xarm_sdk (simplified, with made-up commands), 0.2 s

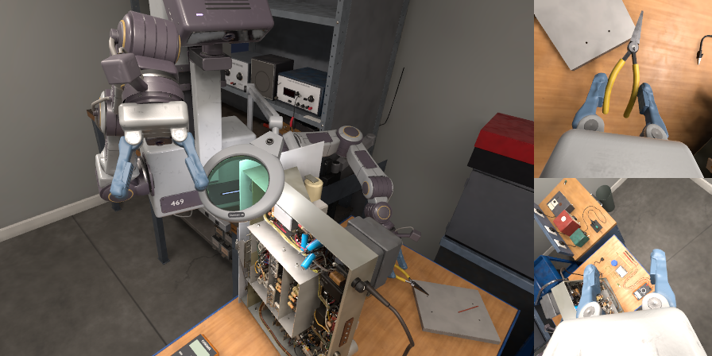R 514 -182 630, 69 -14 -71, -20 -98 0, 72. L 407 459 114, 58 11 -81, 19 -98 0, 43. Base. Camera 847 -227 841, -75 40 -53, 45 89 5
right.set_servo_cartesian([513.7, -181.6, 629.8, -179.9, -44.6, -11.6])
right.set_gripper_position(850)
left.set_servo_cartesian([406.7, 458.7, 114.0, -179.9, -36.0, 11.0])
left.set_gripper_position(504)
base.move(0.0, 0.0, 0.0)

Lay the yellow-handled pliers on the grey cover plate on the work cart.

right.set_servo_cartesian([513.8, -181.6, 630.0, -180.0, -44.6, -11.5])
left.set_servo_cartesian([406.8, 458.4, 114.2, -180.0, -36.1, 11.0])
left.set_gripper_position(388)
base.move(-7.6, 25.6, -3.6)
